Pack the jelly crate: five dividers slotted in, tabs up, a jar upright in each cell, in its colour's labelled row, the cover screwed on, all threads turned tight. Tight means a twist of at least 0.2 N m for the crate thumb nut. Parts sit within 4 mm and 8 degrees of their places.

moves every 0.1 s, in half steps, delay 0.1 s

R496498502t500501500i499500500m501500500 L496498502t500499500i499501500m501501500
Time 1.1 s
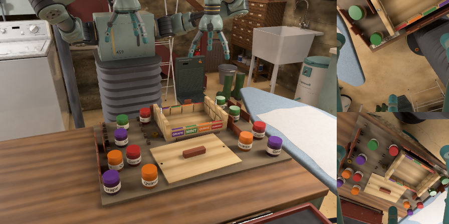C528 R462546486500600500594500533142t500418647i571541647m429541647e399514471 L539566502500600500406500467142t500582647i571459647m429459647e576526559

R496508502t500509500i492496500m508496500 L496504502t500491500i492505500m508505500
R496526502t500512500i490494500m510494500 L496516502t500488500i490506500m510506500
R497552501t500511500i491494500m509494500 L497524501t500489500i490505500m510505500
R497576501t500508499i491495499m509495499 L497526501t500492500i490505500m509505500
R497590501t500506500i491495500m509495500 L497518501t500494500i490505500m510505500
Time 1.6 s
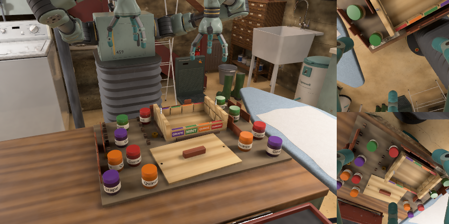C528 R462552486500600500594500533123t500431647i560535647m440535647e399517469 L539569502500600500406500467123t500569647i560465647m440465647e577528559

R496592502t500505500i491495500m509495500 Lt500495500i490506500m510506500
R496578502t500506500i490494500m510494500 Lt500495500i491506500m509506500
R496560502t500507500i490494500m510494500 Lt500493500i490506500m510506500
R496536502t500508500i490494500m510494500 Lt500492500i490506500m510506500
Rt500508500i490494500m510494500 Lt500492500i490506500m510506500
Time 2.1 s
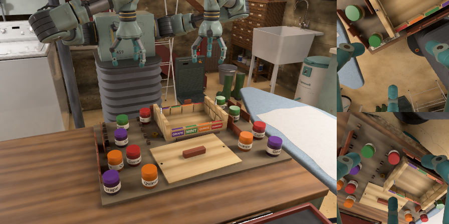C528 R462570486500600500594500533094t500440647i546526647m454526647e400532464 L539571502500600500406500467094t500560647i546474647m454474647e577529559

Rt500508500i490494500m510494500 Lt500492500i490506500m510506500
Rt500508500i490494500m510494500 L497498501t500491500i490506500m511506500
Rt500508500i489494500m511494500 Lt500491500i489506500m511506500
Rt500511500i489494500m511494500 Lt500489500i489506500m511506500
Rt500512500i489494500m511494500 Lt500488500i489506500m511506500
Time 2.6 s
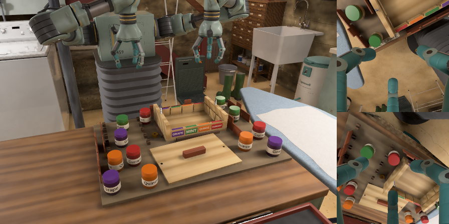C528 R462571486500600500594500533063t500453647i531518647m469518647e400533463 L539571502500600500406500467062t500547647i531482647m469482647e577529559

Rt500512500i489494500m511494500 Lt500488500i489506500m511506500
R495496504t500512500i490494500m510494500 L493494503t500487500i493504500m507504500
Rt500512500i495497500m505497500 Lt500487499i495503499m505503499
Rt500513500i496498500m504498500 Lt500487499i496502499m504502499
Rt500504500i497498499m503498499 Lt500496499i494504498m506504498
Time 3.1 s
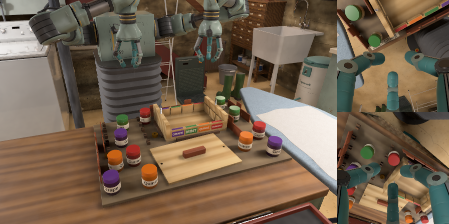C528 R462571487500600500594500533031t500472647i518511647m482511647e400533463 L539571503500600500406500467031t500527647i519489647m481489647e577529559

Rt500508497i487492494m513492494 Lt500488495i481511490m520511490
Rt500504500i499499500m501499500 Lt500497500i499501500m501501500
Rt500509497i491495496m509495496 Lt500488495i488507493m512507493
Rt500516493i485491490m515491490 Lt500503503i509495505m491495505 B501501501
Rt500500501i505503502m495503502 Lt500502503 B505508510
